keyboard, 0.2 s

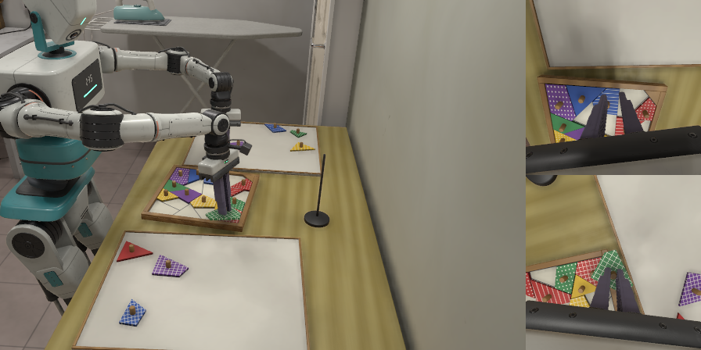R -79 752 1087, 10 99 -6, -49 0 -87, 12. L -112 753 1389, 1 99 -13, 100 0 7, 24. Base. Camera 832, 2 51 86, 100 -4 0

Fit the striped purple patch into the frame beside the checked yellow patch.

R> d2 w59 q9 x12 L> d11 w52
